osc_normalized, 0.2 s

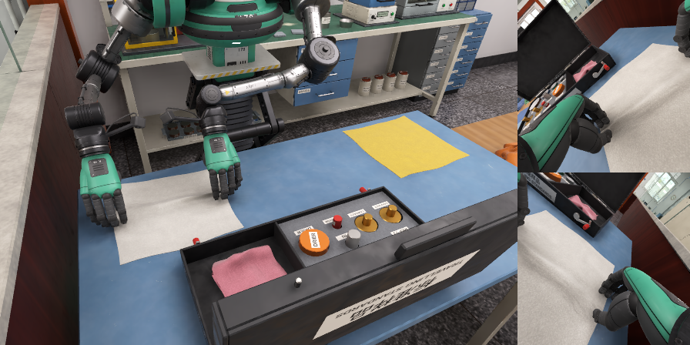R 409 -431 16, 4 -1 -100, 100 -1 4, 30, tips 15 24 124, 21 69 126, 4 69 126, -13 69 122, -27 71 109. L 422 -206 15, 5 -2 -100, -99 12 -5, 11, tips 15 -36 123, 21 -62 125, 4 -62 125, -12 -58 122, -28 -60 109. Base. Camera 1025 -368 546, -72 33 -61, 41 91 1

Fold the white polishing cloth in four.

[0.011, -0.003, -0.001, 0.000, 0.000, 0.000, 0.20, 0.000, -0.016, -0.003, 0.000, 0.017, -0.005, 0.000, 0.009, -0.005, 0.000, 0.010, 0.000, 0.000, 0.010, 0.000, 0.000, 0.000, 0.000, 0.000, 0.000, 0.000, 0.72, 0.000, 0.000, 0.000, 0.000, 0.000, 0.000, 0.000, 0.000, 0.000, 0.000, 0.000, 0.000, 0.000, 0.000, 0.000, 0.000, 0.000, 0.000]
